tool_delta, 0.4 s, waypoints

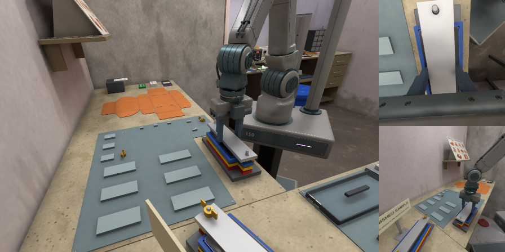R 110 297 484, 0 100 0, 95 0 31, 50. Base. Camera 371, -2 47 88, 100 4 0

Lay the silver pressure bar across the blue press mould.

R500500503500500500480 B500500500
